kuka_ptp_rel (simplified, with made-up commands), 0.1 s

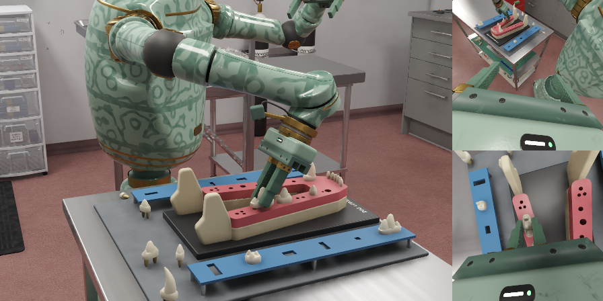R joints 108 56 -114 66 -142 127 101, 483 -551 86, -36 -37 -86, -68 74 -3, 18. L joints 77 38 -27 102 -99 118 -77, 433 133 342, -18 -82 -54, -96 26 -8, 110. Torso joints 289. Base. Camera 736 -1560 531, -29 90 -32, 95 31 1

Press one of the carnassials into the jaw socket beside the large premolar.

R: PTP_REL {A1 -0.45, A2 -0.09, A3 0.20, A4 -0.19, A5 0.13, A6 -0.37, A7 0.25}
R: GRIP(0.3)
